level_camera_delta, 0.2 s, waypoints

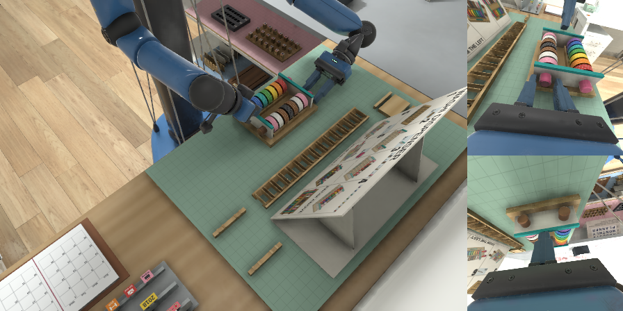R 22 735 632, 47 77 43, -67 0 74, 0. L 185 786 731, -67 42 -61, -67 0 74, 36. Base. Camera 832, -4 83 55, 100 5 0

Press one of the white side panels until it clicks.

R502503506501500500500 L503495502 B500500500
